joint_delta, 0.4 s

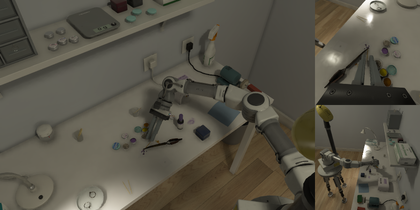R joints -14 89 76 57 142 -78 -93, 354 496 34, -62 29 -73, 43 90 0, 11. Torso joints 216. Camera -275 372 922, 68 10 -73, 14 -99 -1

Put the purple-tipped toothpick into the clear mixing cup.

R497514494511492520501500
